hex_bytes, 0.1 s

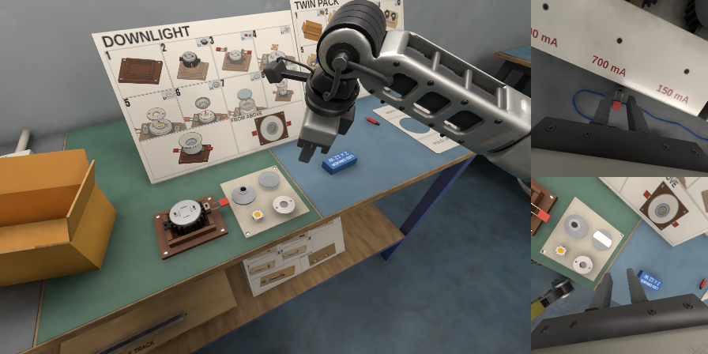R 77 285 349, -8 95 29, 26 -26 93, 26. L -790 357 173, -16 98 11, 80 7 59, 26. Base. Head 6 46. Camera 1199, 0 72 70, 100 0 0

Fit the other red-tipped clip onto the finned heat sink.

800800800800800800C337FD80085E800800800C3E800800800800800
